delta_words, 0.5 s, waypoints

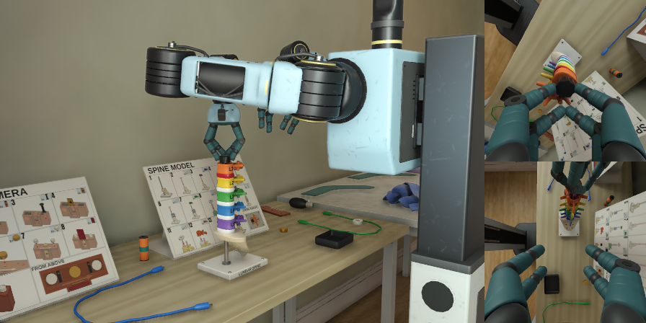R 94 95 1315, -26 92 -29, -74 0 67, 57, tips 19 -37 131, 19 37 131, -19 37 131, -19 -37 131. L -46 157 1211, 1 100 8, -100 0 5, 22, tips 19 19 131, 19 -19 131, -19 -6 126, -19 7 127. Base. Camera 466, 0 15 99, 100 1 0

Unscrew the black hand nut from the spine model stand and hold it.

R right 0 open 1t500500499i500500500m500500500r500500499 L left 16 near 9 ccw 60 close 14t500497499i500504499m500500499r500498500 B500500500
